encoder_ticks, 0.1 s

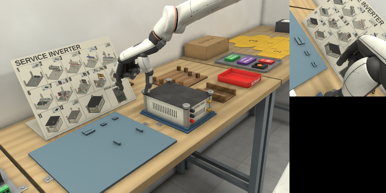R joints 2 17 97 26 36 -61, 729 60 107, 10 4 -99, 91 40 11, 54, tips 20 12 177, 21 113 178, 9 62 105, -14 57 94, -30 55 85. Torso joints 425. Base. Camera 58 753 512, 60 -68 -42, -77 -64 -7
2076,2239,3154,2349,2454,1357,54,20,12,177,21,113,178,9,62,105,-14,57,94,-30,55,85,425,0,0,2048

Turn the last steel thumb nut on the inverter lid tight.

2068,2275,3105,2331,2461,1381,49,24,18,177,21,113,178,9,62,105,-14,57,93,-30,56,84,425,0,0,2048
